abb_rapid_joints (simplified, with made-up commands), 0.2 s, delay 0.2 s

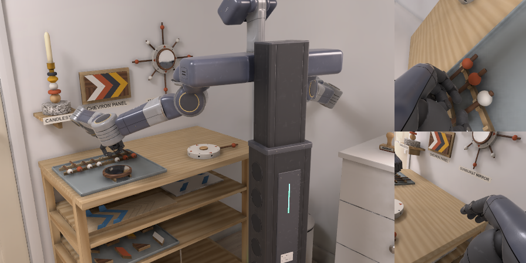R joints 58 77 -64 37 129 -96 -60, 545 -374 183, -7 59 -80, 64 64 42, 96, tips 15 -12 123, 21 106 124, 4 106 125, -13 107 122, -28 104 102. L joints 61 72 -77 46 110 -82 -98, 542 413 33, 15 -3 -99, -26 96 -7, 3, tips 18 -34 107, 18 -60 108, 7 -44 74, -10 -40 66, -22 -39 59. Torso joints 541. Base. Camera -1068 642 580, 90 -35 -27, -37 -93 -3
T_ROB_R: MoveAbsJ [58.2,76.8,-63.8,37.2,128.6,-95.6,-60.3], v10, fine, tool0;
T_ROB_R: g_MoveTo 96.0;
T_ROB_R: Set_thumb [14.9,-12.0,123.1];
T_ROB_R: Set_index [21.1,105.7,124.2];
T_ROB_R: Set_middle [4.0,106.3,125.3];
T_ROB_R: Set_ring [-12.5,106.7,121.6];
T_ROB_R: Set_little [-28.1,104.4,102.2];
T_ROB_L: MoveAbsJ [61.1,71.8,-77.0,46.4,109.8,-81.8,-98.1], v10, fine, tool0;
T_ROB_L: g_MoveTo 3.2;
T_ROB_L: Set_thumb [17.8,-33.9,106.6];
T_ROB_L: Set_index [18.0,-60.3,108.2];
T_ROB_L: Set_middle [6.6,-43.8,74.1];
T_ROB_L: Set_ring [-9.9,-40.2,66.2];
T_ROB_L: Set_little [-21.6,-39.4,59.4];
Set_torso [541.1];
Set_base [0.0,0.0,0.0];

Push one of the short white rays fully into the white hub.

T_ROB_R: MoveAbsJ [58.1,76.8,-63.8,37.2,128.6,-95.6,-60.3], v10, fine, tool0;
T_ROB_L: MoveAbsJ [60.1,69.9,-77.0,44.6,108.8,-80.8,-99.9], v40, fine, tool0;
T_ROB_L: g_MoveTo 0.0;
T_ROB_L: Set_thumb [17.8,-36.5,106.7];
T_ROB_L: Set_index [19.5,-52.4,108.3];
T_ROB_L: Set_middle [6.6,-43.9,74.3];
T_ROB_L: Set_ring [-9.9,-40.3,66.3];
T_ROB_L: Set_little [-21.5,-39.7,59.1];
